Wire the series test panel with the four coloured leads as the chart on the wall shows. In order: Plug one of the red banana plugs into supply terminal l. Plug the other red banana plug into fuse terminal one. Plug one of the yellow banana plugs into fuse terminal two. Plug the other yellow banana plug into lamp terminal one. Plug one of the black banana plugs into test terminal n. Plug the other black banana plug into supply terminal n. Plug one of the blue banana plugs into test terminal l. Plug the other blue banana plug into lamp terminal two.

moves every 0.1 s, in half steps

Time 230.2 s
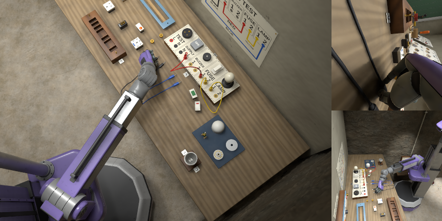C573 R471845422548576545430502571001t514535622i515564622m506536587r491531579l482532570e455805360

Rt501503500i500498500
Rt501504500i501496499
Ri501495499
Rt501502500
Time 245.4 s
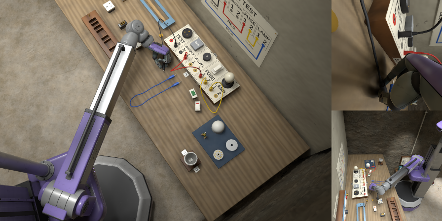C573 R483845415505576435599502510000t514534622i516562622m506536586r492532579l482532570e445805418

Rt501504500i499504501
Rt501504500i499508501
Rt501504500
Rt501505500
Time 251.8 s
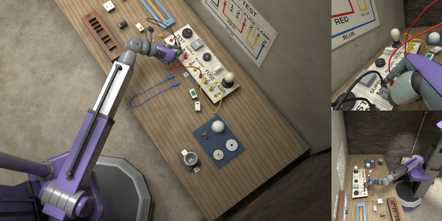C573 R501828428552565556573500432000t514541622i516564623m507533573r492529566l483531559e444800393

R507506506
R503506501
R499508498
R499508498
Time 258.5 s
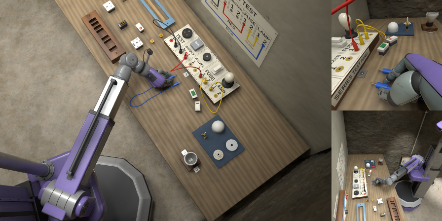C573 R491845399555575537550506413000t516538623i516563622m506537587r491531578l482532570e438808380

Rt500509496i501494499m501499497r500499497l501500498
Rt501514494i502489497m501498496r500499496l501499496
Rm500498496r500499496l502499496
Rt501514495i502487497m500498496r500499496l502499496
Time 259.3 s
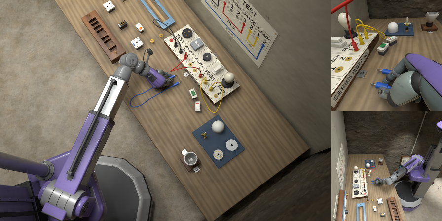C573 R491845399555575537550506413000t516540622i516561622m506534581r492530572l484531562e438808380

R496484500i502486496m501499496r500499496
R490466502t501514494i501489497m501499496r500499496l500500498
R484446502499496503500t501509497i500494499m500499496r500499496l500501498
R478434504496490506500t500507497i500495499m500499496l500501499
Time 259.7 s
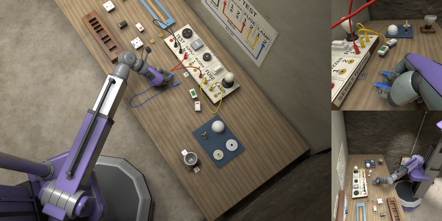C573 R489840400554576537550506414000t516540622i516562622m507533576r492528567l483530558e437803380

R481440505491478510500m500499496r500501498l500501501
R483452506487468516500
R488464507484462519500t501507498r500501499
R486468509480456520500r500501498
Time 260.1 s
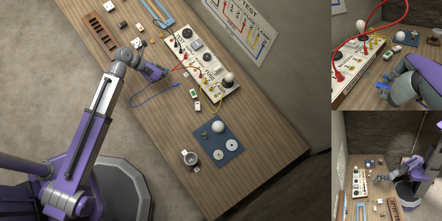C573 R485830401538584539566505425000t516540622i516562622m507532573r492529566l483531558e436792377

R485470510476454522500
R483470513473452520500
R482472515472452517500
R481474518471450513500
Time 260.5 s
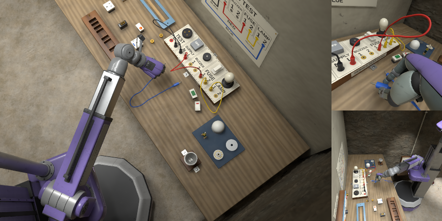C573 R481825404514594531586504449000t516539622i516562622m507532573r492529566l483531558e439783376

R479476518470450511500
R478476521469450509500
R479480525469450507500
R479482529467450504500
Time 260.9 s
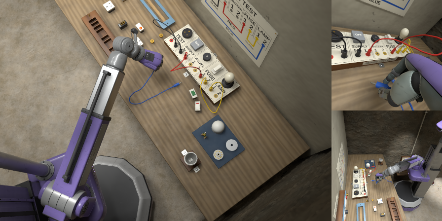C573 R476821408500599512598502481000t516539622i516562622m507532573r492529566l483531558e439777380

R479484531466450500500
R480488533467450497500
R483492534468452495500
R483496536469450492500
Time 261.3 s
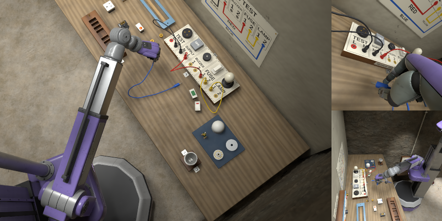C573 R472819414501599488599500515000t516539622i516562622m507532573r492529566l483531558e437774389

R484498538469450490500
R488500536470450488500t501508497i501494499
R490502538473450484500t501510496i501492498m500500499r499500498
R490506536474450482500t501511496i501490498m500500498l501500500
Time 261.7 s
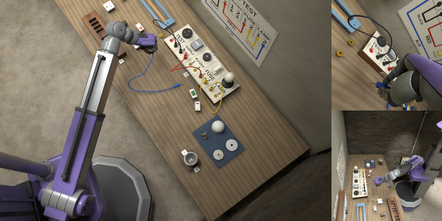C573 R470819421517594470588499548000t516540622i516562622m507532573r492529566l483531558e432776396

R494508534475450479500t502513495i502488497r500500497l501500499
R496508536476450477500t502514494i502487496m500500498
R500506534480450473500t501515493i502485496
R503508531481450473500
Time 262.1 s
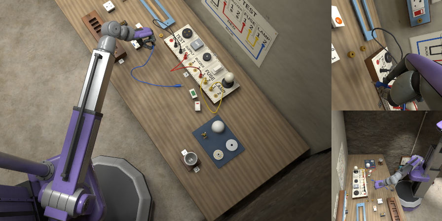C573 R470820429543583465566498575000t517540622i516562622m507533571r492529564l483531557e427781399

R505510526484452474500
R511510524486454473500t501514494
R517512523490456474500
R524512525494460477500
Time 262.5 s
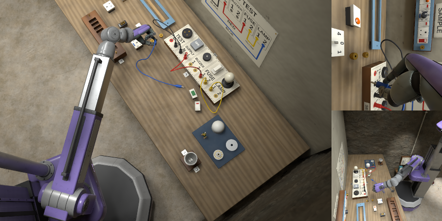C573 R473822435567570474538498592000t517541622i516562622m507533570r492529564l483531557e426788396

R537514531496474484500
R551516539499486492500
R555514539t500511496i502487497m500500499
R549508533t500513495i502485496
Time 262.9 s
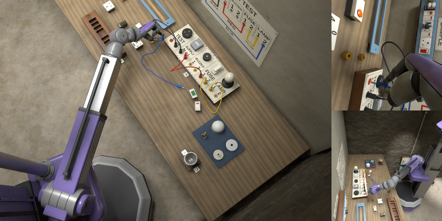C573 R482825442575564482526498597000t517541622i516562622m507533570r492529564l483531557e433793400

R535508521t501514494
R524510513t500511496i501491498
R510506505t499509497i501494499
Rm500500502r499500499l500500502
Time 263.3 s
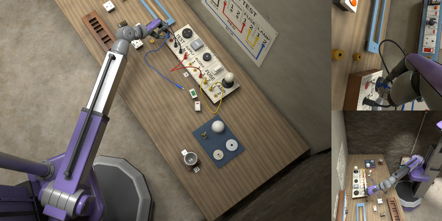C573 R488827446575564482526497597000t517540622i516561622m507533570r492529564l483531557e438795403

hold
Rm500500503r499500500
hold
hold
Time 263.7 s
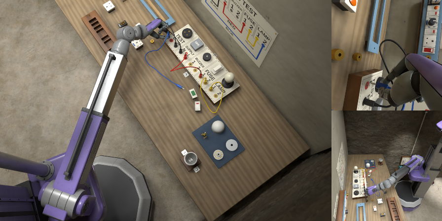C573 R488827446575564482526497597000t516539623i516562622m507533572r492529565l482531558e438795403

hold
hold
hold
hold
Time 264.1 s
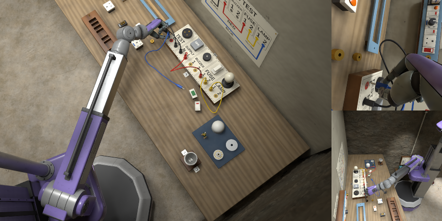C573 R488827446575564482526497597000t516539623i516562622m507533572r492529565l482531558e438795403

hold
hold
hold
hold
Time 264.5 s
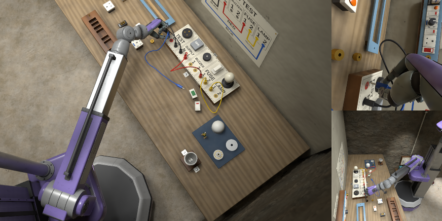C573 R488827446575564482526497597000t516539623i516562622m507533572r492529565l482531558e438795403

hold
hold
hold
hold
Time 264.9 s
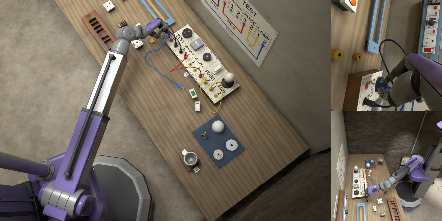C573 R488827446575564482526497597000t516539623i516562622m507533572r492529565l482531558e438795403

R506500498496500501500
R512502498493500505500
R516502496493500505500
R513502495495500504500
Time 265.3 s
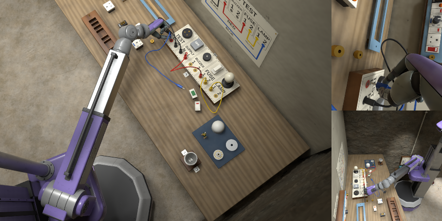C573 R490828446573565480526501597000t516539623i516562622m507533572r492529565l482531558e440794404

R511502496495500504500
R508502497
R504504499
R499506498
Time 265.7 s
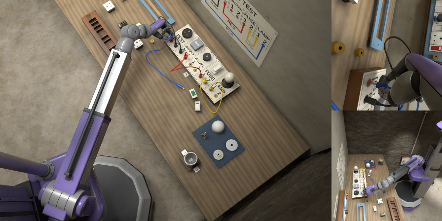C573 R491829446572566478526504597000t516539623i516562622m507533572r492529565l482531558e442794405

R499508498
R499508498
hold
R499500498
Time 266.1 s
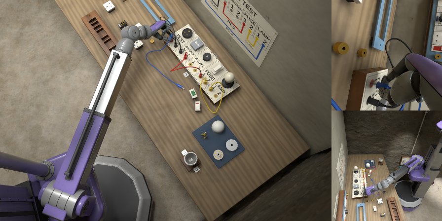C573 R491831446572566478526504597000t515539623i516562622m507533572r492529565l482531558e442796405

hold
hold
hold
R501502497
R501504497t501514495i501489498l501500502
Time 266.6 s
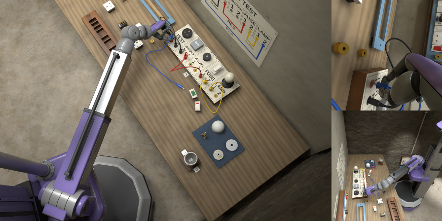C573 R491831446572566478526503597000t515539623i516562622m507533572r492529565l482531558e442796405

R501506497t502516494i502487497m500500499r500500498l501500501
R501508497t503519492i503483495l501500500
R501510497t503522490i503480494m500500498
R501512497t504524488i504477492
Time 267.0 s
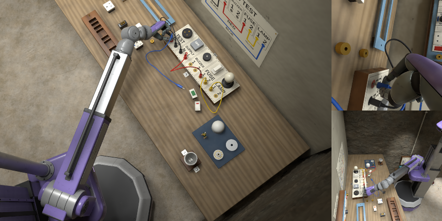C573 R491832446572566479526503597000t514540622i516561622m507533572r492529565l483531557e442797405

Rt505527486i505474490l501500500
Rt505530484i505472489r500500498
Rt505531483i505471488
hold
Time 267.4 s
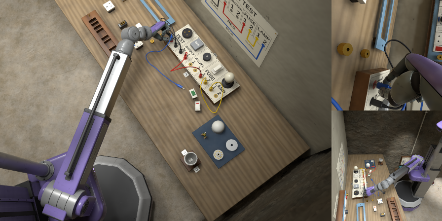C573 R491833446572566479526503597000t514541622i516561622m507533571r492529564l483531557e442798405

hold
R501498497500500500500
hold
hold
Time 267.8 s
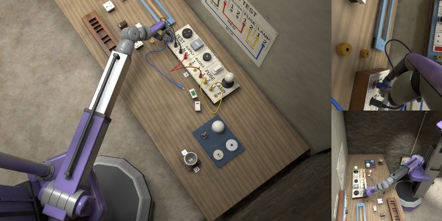C573 R491833446572566479526503597000t514541622i517561622m507533571r492529564l483531557e442797405

R501500497
R499498498
hold
hold
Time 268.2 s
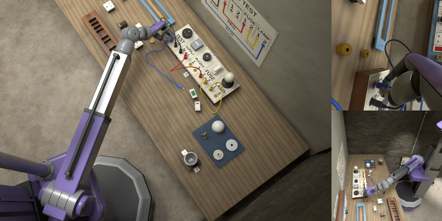C573 R491833446572566479526503597000t514541622i517561622m507533571r492529564l483531557e442797405

hold
Rt505530484
Rt503520490i502479493m500500503r499500503l501500503
Rt501502497i500493498m500501507r499501509l500500505
Rt501491499i500502500m500502509r499501508l499501512
Rt501490500i500503501m499503513l500501508
